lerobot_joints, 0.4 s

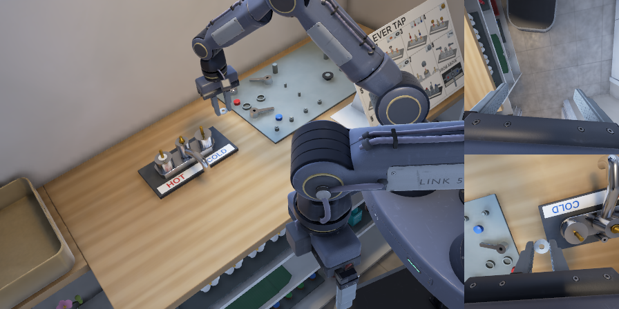R joints 25 32 -33 83 5 54 30, 370 -576 133, 0 0 -100, 99 11 0, 25. L joints -27 17 -3 85 -17 87 27, 427 127 382, 0 0 -100, 0 100 0, 110. Torso joints 570. Base. Camera 591 428 974, -15 -69 -71, -93 35 -14
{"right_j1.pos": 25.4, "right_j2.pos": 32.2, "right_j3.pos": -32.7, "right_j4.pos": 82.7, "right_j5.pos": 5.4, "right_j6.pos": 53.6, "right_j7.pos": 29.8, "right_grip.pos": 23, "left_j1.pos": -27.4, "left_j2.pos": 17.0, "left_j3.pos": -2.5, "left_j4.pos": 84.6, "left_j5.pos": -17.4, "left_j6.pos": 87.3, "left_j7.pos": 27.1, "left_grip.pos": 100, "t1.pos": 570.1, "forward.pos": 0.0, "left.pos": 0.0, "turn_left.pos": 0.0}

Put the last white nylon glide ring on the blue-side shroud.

{"right_j1.pos": 24.5, "right_j2.pos": 40.5, "right_j3.pos": -29.4, "right_j4.pos": 70.5, "right_j5.pos": 5.3, "right_j6.pos": 58.2, "right_j7.pos": 28.2, "right_grip.pos": 18, "left_j1.pos": -27.4, "left_j2.pos": 16.9, "left_j3.pos": -2.5, "left_j4.pos": 84.6, "left_j5.pos": -17.4, "left_j6.pos": 87.3, "left_j7.pos": 27.1, "left_grip.pos": 100, "t1.pos": 570.1, "forward.pos": 0.0, "left.pos": 0.0, "turn_left.pos": 0.0}
